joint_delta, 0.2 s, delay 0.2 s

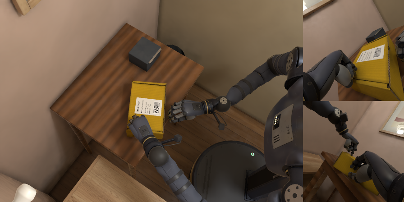R joints -6 34 -43 115 -67 -25 92, 458 -76 47, 67 32 -67, 63 22 74, 12, tips 15 33 125, 21 60 125, 4 60 125, -13 61 122, -28 63 109. L joints 31 20 -42 89 -128 35 161, 601 -18 86, 33 -39 -86, -55 66 -51, 0, tips 21 -44 80, 17 -48 124, 6 -44 75, -10 -40 67, -23 -38 59. Torso joints 719. Base. Camera 492 411 1264, 6 -41 -91, -98 -21 3

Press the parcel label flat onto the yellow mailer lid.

R514497498490511504496501t500499500i500500500m500500499r500500500l500501500 L487488540531480552503500t500500500i500502499m500500500r500500500l500500500 B500500500
